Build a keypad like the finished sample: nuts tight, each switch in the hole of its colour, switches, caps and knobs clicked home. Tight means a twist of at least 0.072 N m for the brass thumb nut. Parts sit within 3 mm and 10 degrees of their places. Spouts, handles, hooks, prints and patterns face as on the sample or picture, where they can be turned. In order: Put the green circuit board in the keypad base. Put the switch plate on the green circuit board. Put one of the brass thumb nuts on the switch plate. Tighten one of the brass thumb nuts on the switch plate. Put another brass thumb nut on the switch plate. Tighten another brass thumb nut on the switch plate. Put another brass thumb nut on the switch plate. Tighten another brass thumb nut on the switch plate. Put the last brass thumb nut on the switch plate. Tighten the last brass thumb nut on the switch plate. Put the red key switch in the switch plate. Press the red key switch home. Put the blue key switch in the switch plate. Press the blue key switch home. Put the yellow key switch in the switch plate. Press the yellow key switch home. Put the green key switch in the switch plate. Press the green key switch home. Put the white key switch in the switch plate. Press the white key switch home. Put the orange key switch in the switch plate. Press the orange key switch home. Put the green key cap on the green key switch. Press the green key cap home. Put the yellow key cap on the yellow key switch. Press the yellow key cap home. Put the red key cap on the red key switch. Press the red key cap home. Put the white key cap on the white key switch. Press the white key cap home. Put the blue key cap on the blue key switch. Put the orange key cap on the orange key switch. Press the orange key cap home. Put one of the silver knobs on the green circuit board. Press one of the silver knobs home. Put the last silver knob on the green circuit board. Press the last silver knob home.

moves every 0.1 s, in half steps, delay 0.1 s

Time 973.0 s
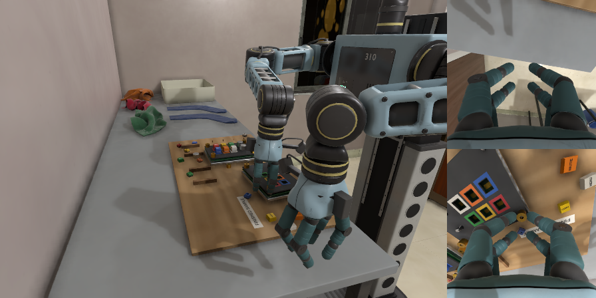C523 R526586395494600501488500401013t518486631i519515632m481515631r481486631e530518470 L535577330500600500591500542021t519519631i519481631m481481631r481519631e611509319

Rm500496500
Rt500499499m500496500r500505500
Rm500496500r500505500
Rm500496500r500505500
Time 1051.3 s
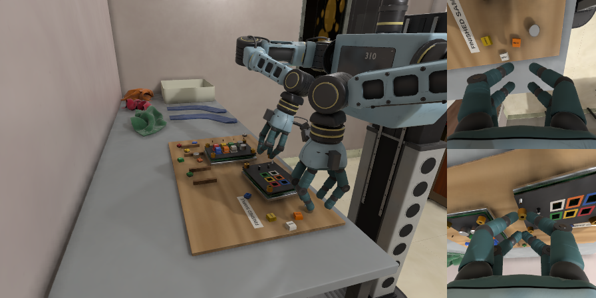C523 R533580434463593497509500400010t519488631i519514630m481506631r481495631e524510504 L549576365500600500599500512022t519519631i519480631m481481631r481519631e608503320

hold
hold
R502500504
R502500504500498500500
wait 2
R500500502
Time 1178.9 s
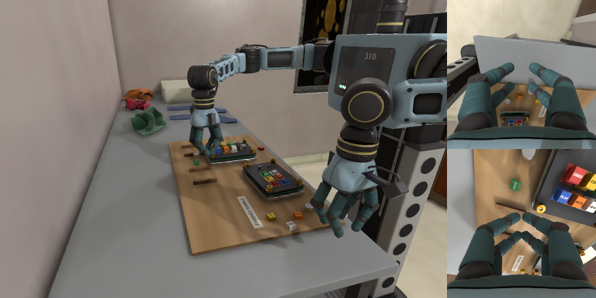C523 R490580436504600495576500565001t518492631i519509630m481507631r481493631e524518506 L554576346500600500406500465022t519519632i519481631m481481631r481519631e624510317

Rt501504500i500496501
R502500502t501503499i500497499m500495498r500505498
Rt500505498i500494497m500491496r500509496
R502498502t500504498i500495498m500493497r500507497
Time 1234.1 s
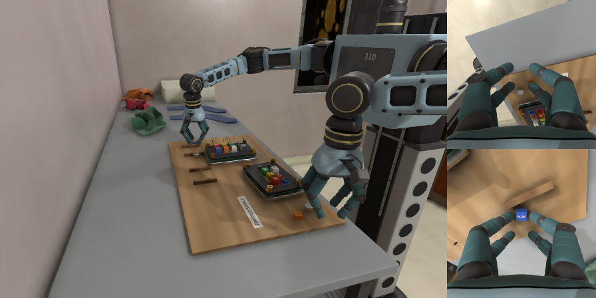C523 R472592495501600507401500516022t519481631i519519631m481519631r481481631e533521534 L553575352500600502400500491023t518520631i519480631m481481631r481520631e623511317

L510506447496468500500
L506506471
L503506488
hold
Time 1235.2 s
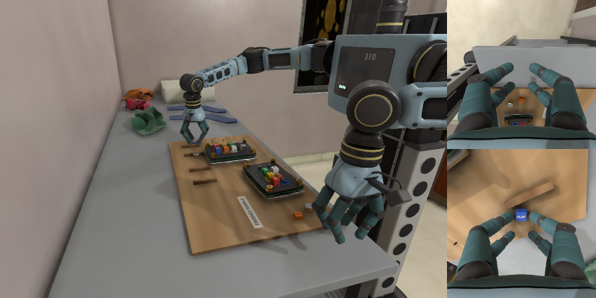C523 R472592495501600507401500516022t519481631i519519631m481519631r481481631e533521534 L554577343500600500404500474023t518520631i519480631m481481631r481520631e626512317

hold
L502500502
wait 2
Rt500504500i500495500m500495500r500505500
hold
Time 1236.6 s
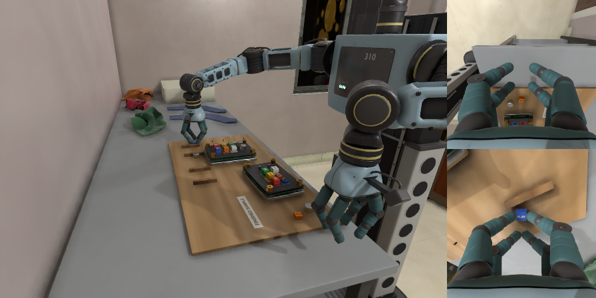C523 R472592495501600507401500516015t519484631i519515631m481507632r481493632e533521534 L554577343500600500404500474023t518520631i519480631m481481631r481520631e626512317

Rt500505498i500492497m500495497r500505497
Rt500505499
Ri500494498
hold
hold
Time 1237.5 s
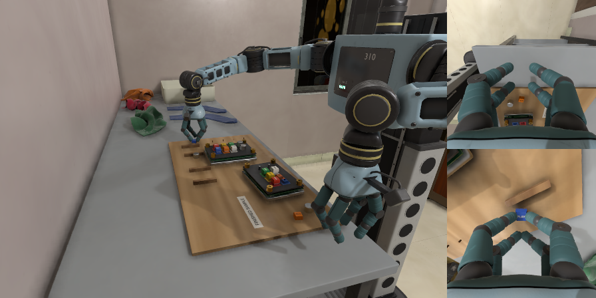C523 R473587494501600507402500520011t519486631i519514631m481506630r481494630e533519535 L554577343500600500404500474023t518520631i519480631m481481631r481520631e626512317

R563430431500530500500
R585454408500536500500
R602478388500540498500
R609490380500542500500
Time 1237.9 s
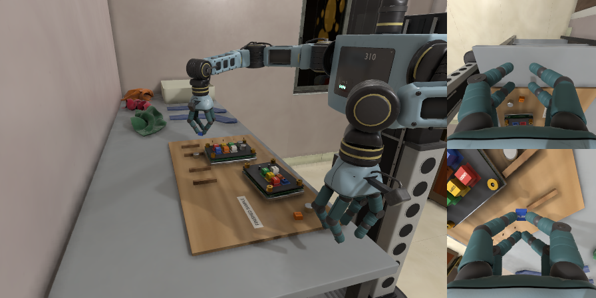C523 R484578480502600507407499538011t519486631i519514631m481506630r481494630e533516535 L554577343500600500404500474023t518520631i519480631m481481631r481520631e626512317

R613498375500542498500
R615500375500542498500e472500442
R615500373500542498500e471500434
R613500373498542500500e470498422
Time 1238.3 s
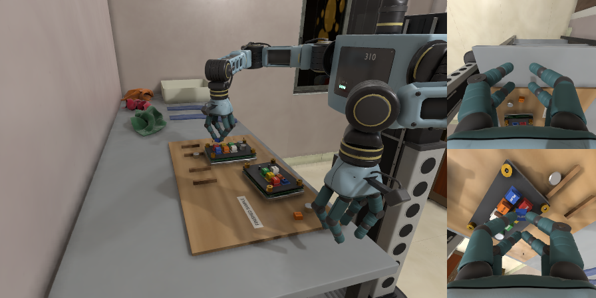C523 R502578459503600507419499559011t519486631i519514631m481506630r481494630e529516527 L554577343500600500404500474023t518520631i519480631m481481631r481520631e626512317

R613500373498542500500
R613502375498542498500
R613502375498542498500
R611502376498542498500
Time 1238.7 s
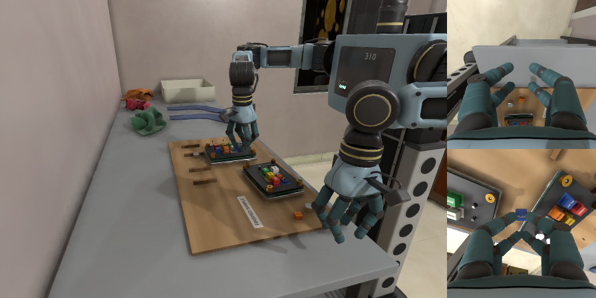C523 R520578438505600505435499576011t519486631i519514631m481506630r481494630e524517511 L554577343500600500404500474023t518520631i519480631m481481631r481520631e626512317

R609504376498540500500
R607504378498540500500
R598506389498536500500
R585506404498532500500
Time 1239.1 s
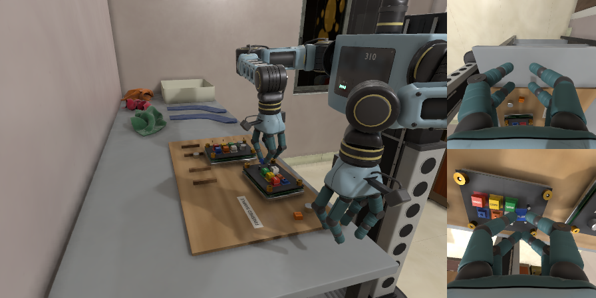C523 R537578418505600504454499589011t519486631i519514631m481506630r481494630e524518491 L554577343500600500404500474023t518520631i519480631m481481631r481520631e626512317

R567510425498526500500
R548514446498518500500
R530516470
R513516487
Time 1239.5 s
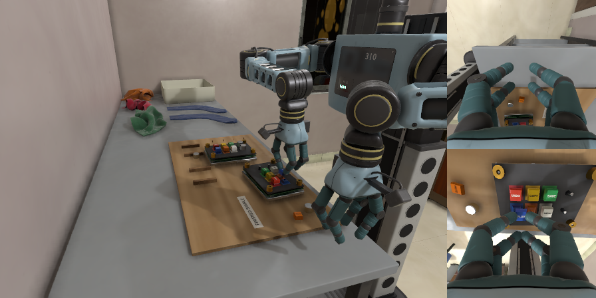C523 R546581407506600504465499594011t519486631i519514631m481506630r481494630e527520480 L554577343500600500404500474023t518520631i519480631m481481631r481520631e626512317

R506512498498502500500
R500510502
hold
R500504502
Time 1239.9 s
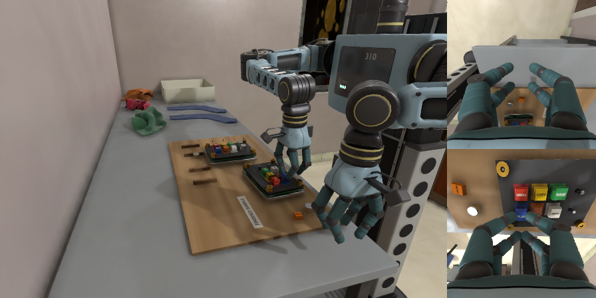C523 R547582406506600503466499594011t519486631i519514631m481506630r481494630e527521479 L554577343500600500404500474023t518520631i519480631m481481631r481520631e626512317

hold
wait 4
R502498504
R500500506
hold
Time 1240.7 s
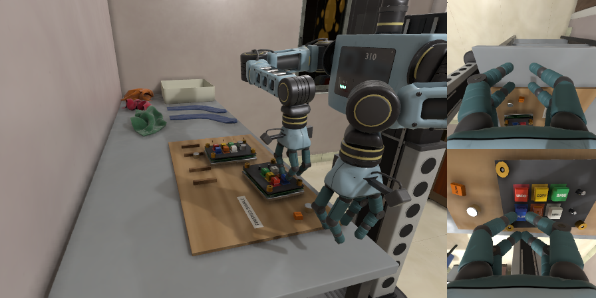C523 R547583406506600503466499594011t519486631i519514631m481506630r481494630e527521479 L554577343500600500404500474023t518520631i519480631m481481631r481520631e626512317

hold
hold
R500500502500498500500
R500502502500496498500
R500504502
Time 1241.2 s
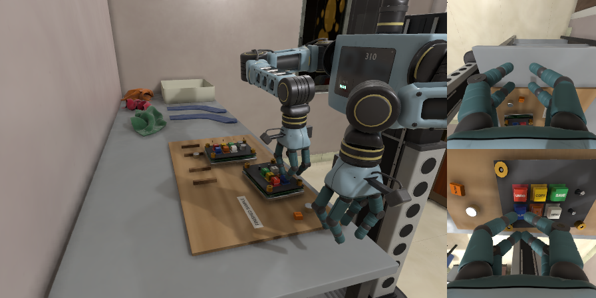C523 R547583407506600503465499594008t519487631i519511630m481506630r481494630e527521480 L554577343499600500404500474023t518520631i519480631m481481631r481520631e626512317

R500506502500496500500
R500508502500498500500
hold
R500508504
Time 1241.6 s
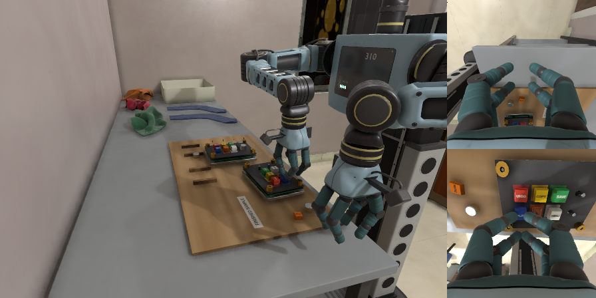C523 R547583407506600503464500593008t519487631i519512630m481506630r481494630e527522480 L554577343499600500404499474023t518520631i519480631m481481631r481520631e626512317

hold
hold
hold
R500502502
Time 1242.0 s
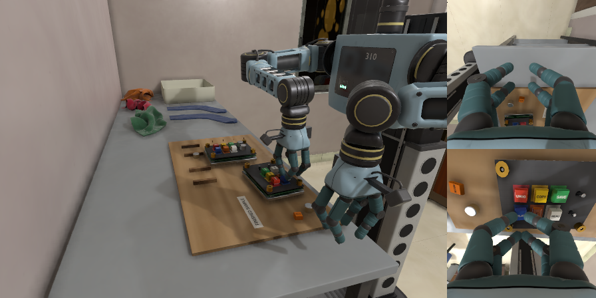C523 R547584407506600503464500593008t519487631i519511630m481506630r481494630e527522480 L554577343499600500404500474023t518520631i519480631m481481631r481520631e626512317

R500500502
hold
hold
R500500502
hold
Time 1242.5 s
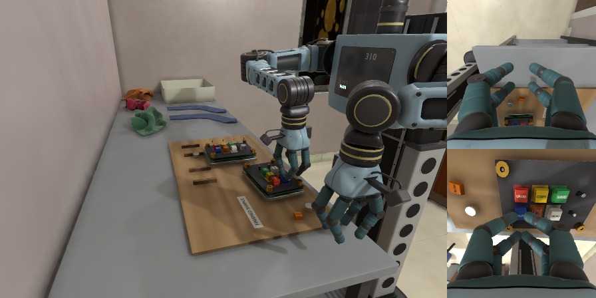C523 R547583407506600503464500593008t519487631i519511630m481506630r481494630e527522480 L554577343499600500404500474023t518520631i519480631m481481631r481520631e626512317

hold
hold
R500500502
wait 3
Ri500498500m500497499r500503499
Rt500501500i500499500m500499500r500501500
Rt500499500i500501500m500501500r500499500
Rt500496500i500503500m500503500r500497500
Rt500494500i500506500m500507500r500493500
Rt500492500i500509500m500511500r500489500
Rt500497500i500506500m500510500
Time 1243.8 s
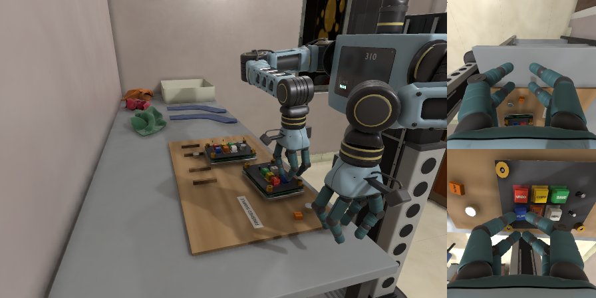C523 R546583407506600503464499593017t518482631i519516630m481511631r481489631e527522480 L554577343500600500404500474023t518520631i519480631m481481631r481520631e626512317

Ri500503500
Rr500497500
hold
R502498502
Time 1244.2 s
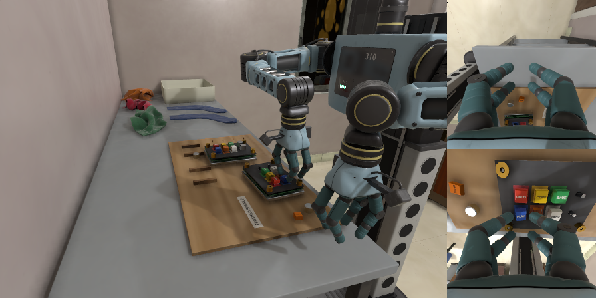C523 R547583406506600503464500593023t518480631i519520630m481519631r481481631e527522480 L554577343500600500404500474023t518520631i519480631m481481631r481520631e626512317

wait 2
Rt500504500i500497500m500496500r500504500
hold
Rt500504500m500496500r500504500
Rt500504500i500497501m500496500r500504500
Rt500504500i500497500m500496500r500504500
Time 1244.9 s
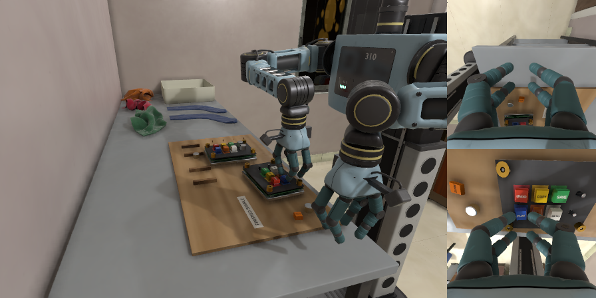C523 R547583406506600503464500593017t518484631i519517630m481516631r481485631e527522479 L554577343500600500404500474023t518520631i519480631m481481631r481520631e626512317

Rt500504500i500496500m500496500r500504500
Rt500499500i500496500m500496500r500504500
Ri500496500m500496500r500504500
Ri500501500m500496500r500504500
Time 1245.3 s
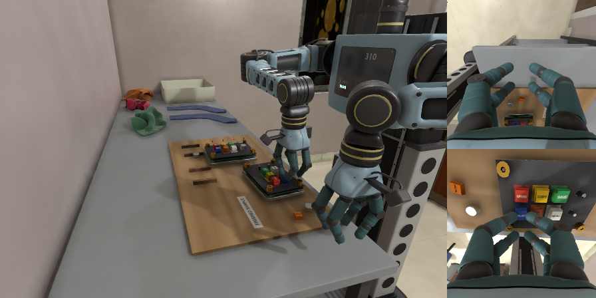C523 R547583406506600503464500593012t518486631i519514631m481511631r481489631e527522479 L554577343499600500404500474023t518520631i519480631m481481631r481520631e626512317

Rm500496500r500505500
Rm500496500
Ri500499500m500499500r500501500
Rt500504499i500493498m500495498r500505498
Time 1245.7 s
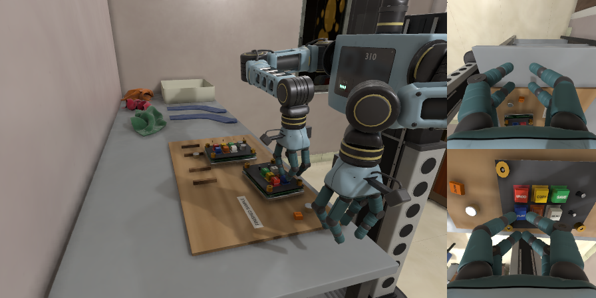C523 R547583406506600503464499593013t518485631i519514631m481507631r481493631e527522479 L554577343500600500404500474023t518520631i519480631m481481631r481520631e626512317

Rr500505497
Rt500504499
Rm500495498r500505498
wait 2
R502502502500508500500
R502502502500516500500
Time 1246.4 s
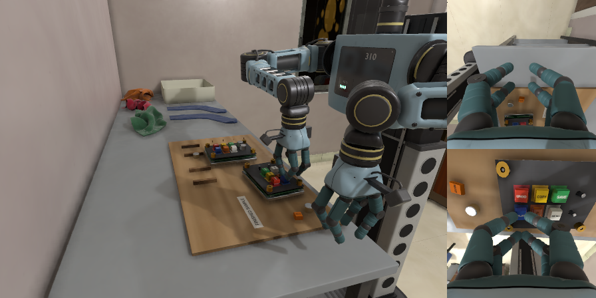C523 R547583406506600503464500593009t518487631i519512630m481507631r481494631e527522479 L554577343500600500404500474023t518520631i519480631m481481631r481520631e626512317

R502502502500516500500
hold
hold
hold
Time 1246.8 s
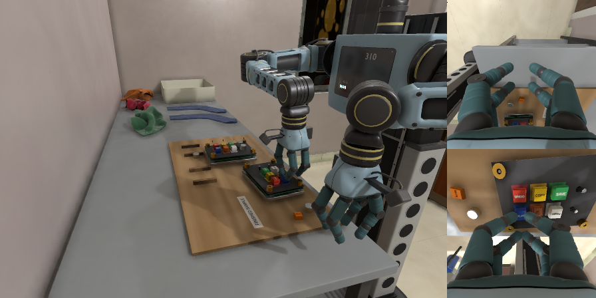C523 R547583406507600502471500596009t518487631i519512630m481507631r481494631e527522480 L554577343500600500404500474023t518520631i519480631m481481631r481520631e626512317

hold
Rt500502499i500498499m500498499r500502499
Rt500501500i500501500m500499500r500499500
Rt500498500i500502500m500502500r500498500
Rt500496500i500504500m500504500r500496500
Rt500492500i500508500m500512500r500489500
Rt500492500i500508500r500489500
Rt500497500i500503500
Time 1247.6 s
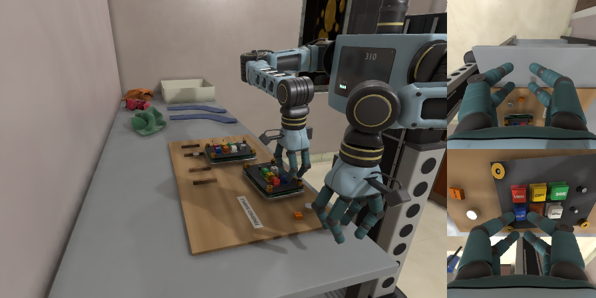C523 R547584406507600503471499596023t518479631i519519630m481516631r481485631e527522480 L554577343500600500404500474023t518520631i519480631m481481631r481520631e626512317

Rt500501500i500501501m500504500
hold
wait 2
Rt500504500i500495500m500495500r500505500
hold
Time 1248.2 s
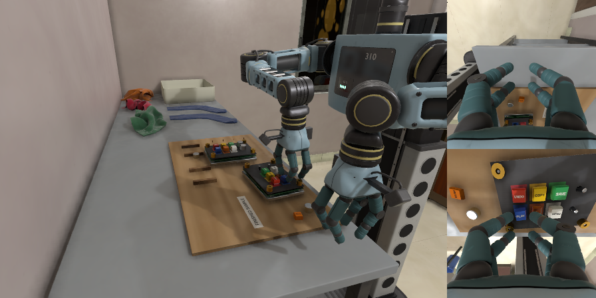C523 R547584406507600503471499596022t518481631i519519631m481519631r481482631e527522480 L554577343500600500404500474023t518520631i519480631m481481631r481520631e626512317

Rt500504500i500495500m500495500
Rt500504500i500495500m500495500r500505500
Rt500504500i500495500m500495500r500505500
Rt500499500i500495500m500495500r500505500
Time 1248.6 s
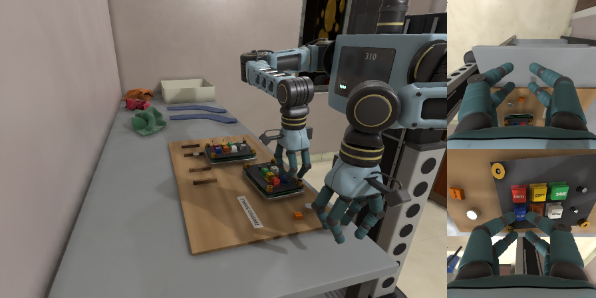C523 R547584406507600503471499596013t518485631i519514632m481512631r481488631e527522480 L554577343499600500404500474023t518520631i519480631m481481631r481520631e626512317

Ri500499500m500495500r500505500
Ri500500499m500495500r500505500
Rm500495500r500505500
Rt500501499i500496498m500499499r500501499
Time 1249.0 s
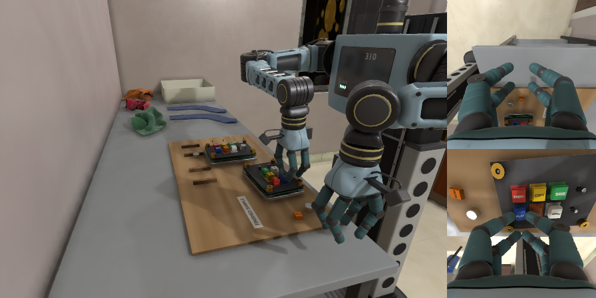C523 R547584406507600503471499596014t518483631i519514631m481507631r481493631e527522480 L554577343500600500404500474023t518520631i519480631m481481631r481520631e626512317

Rt500504499i500491498m500495498r500504498
Ri500492498
Rm500496498r500504498
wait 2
R502500500500510500500
R502500498500520500500
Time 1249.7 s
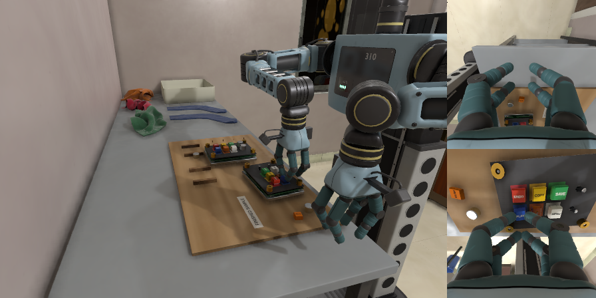C523 R547583406507600503471499596011t518485631i519512631m481506630r481493630e527522480 L554577343500600500404500474023t518520631i519480631m481481631r481520631e626512317

R502500498500520500500
R502500500
hold
hold
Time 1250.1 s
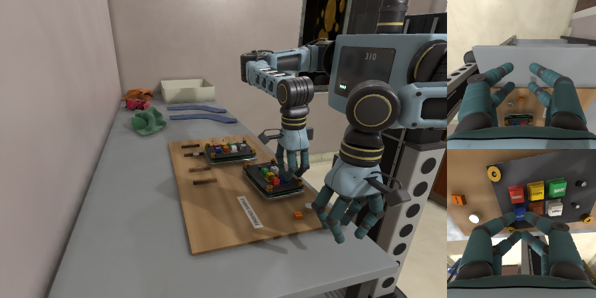C523 R547583406507600502480499598011t518485631i519512631m481506630r481493630e527522479 L554577343499600500404500474023t518520631i519480631m481481631r481520631e626512317

R502500502
hold
Rt500501500i500497499m500498499r500502499
Rt499500500i500501500m500499500r500499500
Rt500498500i500502500m500502500r500498500
Rt500496500i500504500m500504500r500496500
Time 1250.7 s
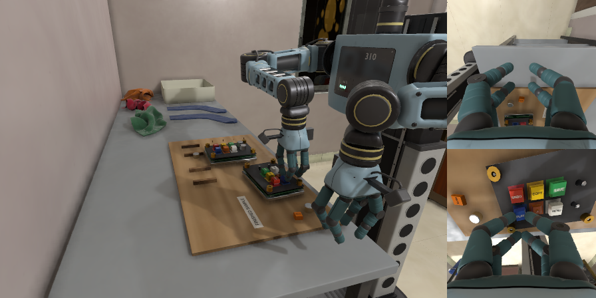C523 R547583406507600502481499598013t518484631i519513632m481507631r481492631e527522479 L554577343500600500404500474023t518520631i519480631m481481631r481520631e626512317

Rt501493500i500507500m500512500r500490500
Rt501496500i500507499r500490500
Rt501500500i500504499
Rt500502500m500504500r500496500
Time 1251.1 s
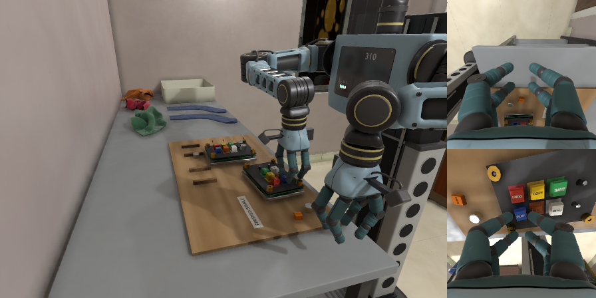C523 R547584406507600502481499598025t519478631i519520631m481517631r481484631e527522479 L554577343500600500404500474023t518520631i519480631m481481631r481520631e626512317

Ri500499500
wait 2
Rt500505500i500496500m500496500r500504500
Ri500496500
Rt500505500i500496500m500496500
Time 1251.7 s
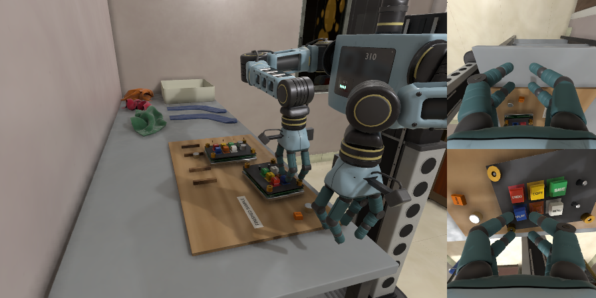C523 R547584406507600502481499598019t518483631i519518631m481518631r481483631e527522479 L554577343500600500404500474023t518520631i519480631m481481631r481520631e626512317

Rt501500500i500496500m500496500r500504500
Rt500499500i500496500m500496500r500504500
Ri500496500m500496500
Ri500501500m500496500r500504500
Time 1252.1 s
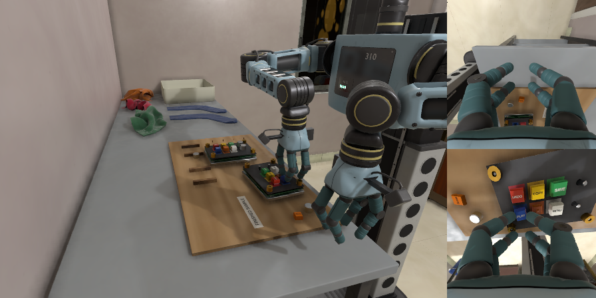C523 R547584406507600502481499598014t519483631i519514631m481513631r481487631e527522479 L554577343499600500404500474023t518520631i519480631m481481631r481520631e626512317

Rm500496500r500504500
Rm500496501
Rm500496500r500504500
Rm500495500r500504501
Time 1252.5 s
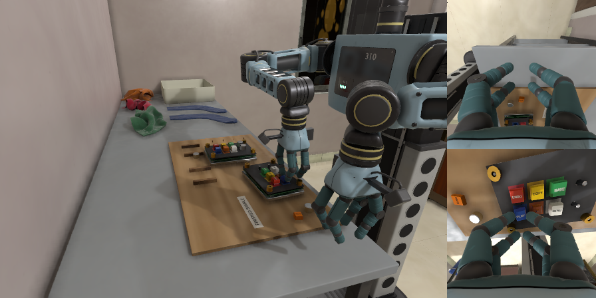C523 R547584406507600502481499598016t519483631i519515631m481509631r481491631e527522479 L554577343500600500404500474023t518520631i519480631m481481631r481520631e626512317

hold
Rt500503499i500497499m500497499r500502499
Rt500505499i500493498m500494497r500505497
Rt500505499
hold
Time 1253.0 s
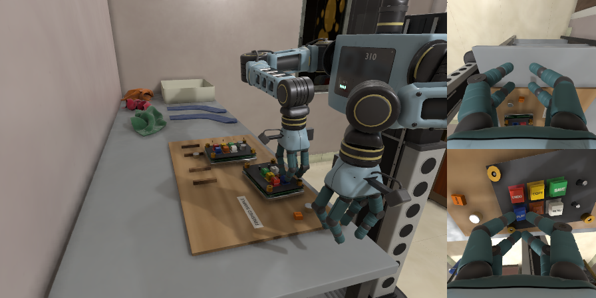C523 R547584406507600502481499598012t519485631i519513631m481506631r481493631e527522479 L554577343500600500404500474023t518520631i519480631m481481631r481520631e626512317

hold
Rr500505498
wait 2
R502500500498514500500
R502500500498524500500
R502500500500524500500
hold
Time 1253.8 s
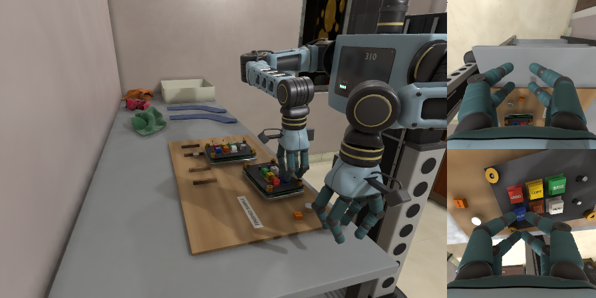C523 R547584406507600501490500599012t518485631i519513631m481506631r481493631e527522480 L554577343499600500404500474023t518520631i519480631m481481631r481520631e626512317

R502500502500506500500
hold
hold
hold
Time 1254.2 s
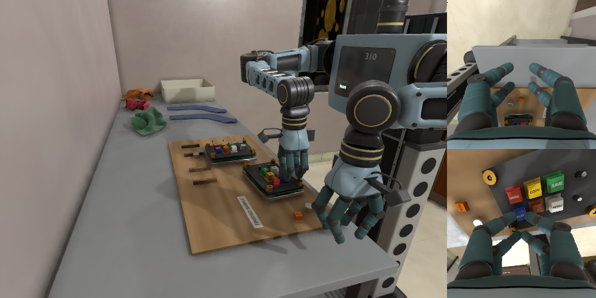C523 R547584405507600501492500600012t518485631i519513631m481506631r481493631e527522480 L554577343500600500404500474023t518520631i519480631m481481631r481520631e626512317

Rt500502499i500498499m500497499r500503499
Rt500501500i500501500m500499500r500499500
Rt500498500i500502500m500502500r500498500
Rt500496500i500504500m500504500r500496500
Rt500493500i500507500m500513500r500489500
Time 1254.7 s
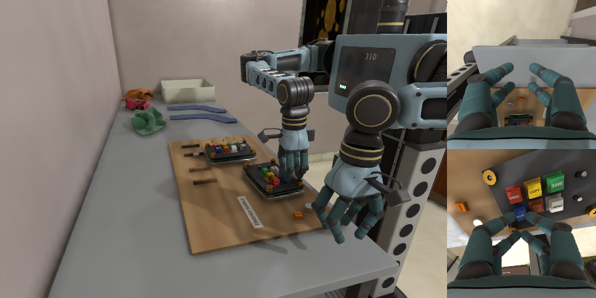C523 R547584405507600501492500600015t518483631i519515631m481507631r481491631e527522480 L554577343500600500404500474023t518520631i519480631m481481631r481520631e626512317

R500498502t500494500
Rt500499500i500502500
Rt500502500
hold
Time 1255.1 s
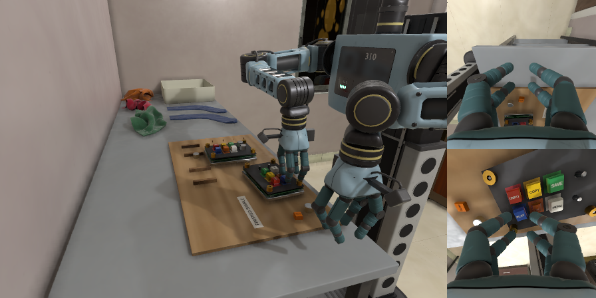C523 R547584405507600501493500600026t518478631i519520631m481518631r481481631e527522480 L554577343500600500404500474023t518520631i519480631m481481631r481520631e626512317

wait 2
R502492502
R502486500
R503482492
R505484482
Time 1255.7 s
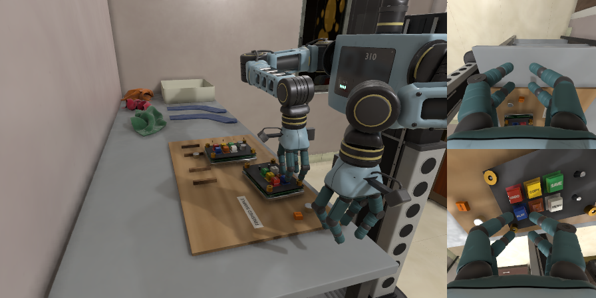C523 R547582405507600501493500600023t518480631i519520631m481519631r481481631e527521479 L554577343500600500404500474023t518520631i519480631m481481631r481520631e626512317

R506490473
R506500469
R504508478
R503516490
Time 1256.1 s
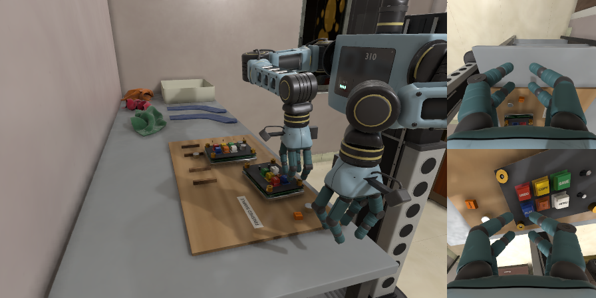C523 R548581401507600501493499600023t518480631i519520631m481519631r481481631e528521475 L554577343500600500404500474023t518520631i519480631m481481631r481520631e626512317

R502518500
R500520502
R500522502498500500500
R500522500i500501502
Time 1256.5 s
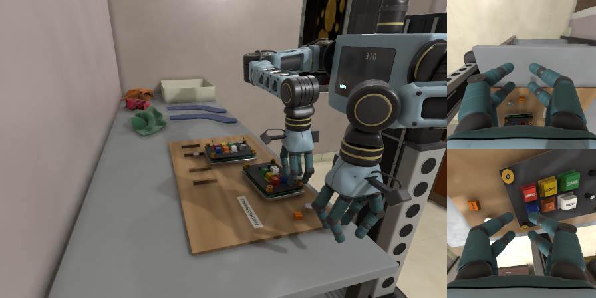C523 R548583400506600501493499600022t518480631i519518629m481519631r481481631e529522474 L554576343499600500404499474023t518520631i519480631m481481631r481520631e626512317

Ri500502503
R500520500i500502504
Ri500503505
hold
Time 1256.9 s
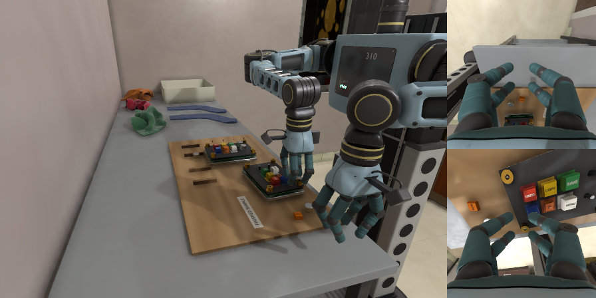C523 R548583400505600501493499600022t518480631i519518629m481519631r481481631e529522474 L554577343499600500404499474023t518520631i519480631m481481631r481520631e626512317

hold
Ri500504505
R500514500t500501500i500502504 L496498506502494500500
R500500500 L491498517502484500500
R499486508i500503503 L482498533504468502500
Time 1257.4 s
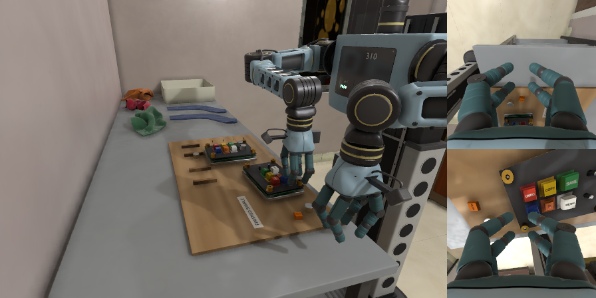C523 R548582400505600502493499600022t518481631i519519631m481519631r481481631e529521473 L554577344499600501404500471023t518520631i519480631m481481631r481520631e625512317

R493474519 L476498552506450504500
R485468545498500498500 L471496568510434505500
R475466576498500500500i500499499 L468494583511422507500
R464472607498500502500 L465496591511414509500
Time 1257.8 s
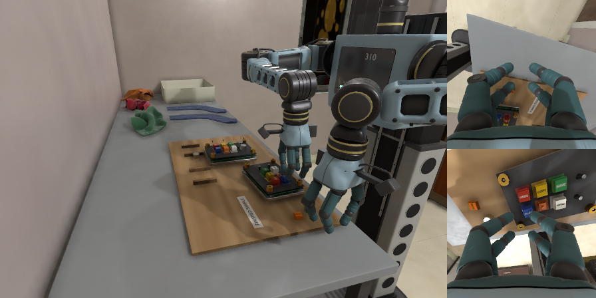C523 R545578405506600500493500600023t518481631i519521633m481519631r481481631e526519480 L549576353496600504419500441023t518520631i519480631m481481631r481520631e619510318

R451480630 L463500593511410511500e442484508
R444486644500500504500 L465510591511408513500e439484513
R443492651 L468520585509408513500
R443496655502500504500 L477534572507414514500
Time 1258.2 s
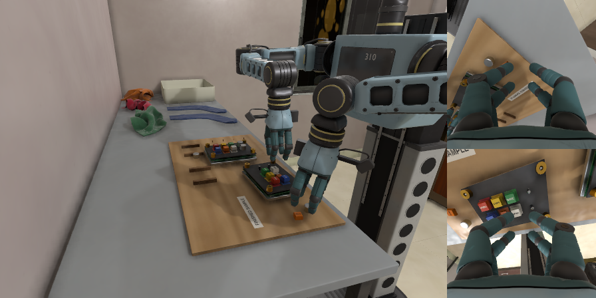C523 R537575427504600499493501600022t518481631i519519632m481519631r481481631e524518503 L543578368487599505459499409023t518520631i519480631m481481631r481520631e609508319

R443498655502500504500 L484544553505424512500
R443500655502500504500 L491548535503438510500
R443500653502500504500 L495546518503452508500
R448500642502500504500 L499536508500468506500
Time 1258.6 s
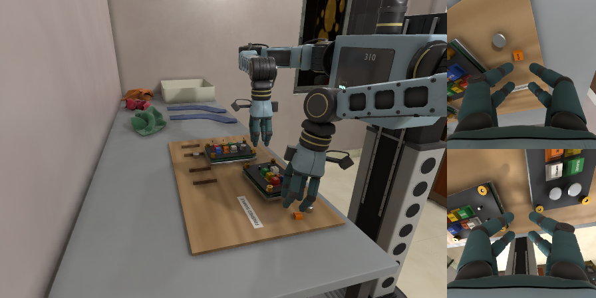C523 R527575452502600499493501600022t518481631i519519632m481519631r481481631e530517529 L540585375480598501497500400023t518520631i519480631m481481631r481520631e601509321

R453500628 L502524502500482504500
R462502605 L502514500
R470504580502500502500
R482506553e531492538
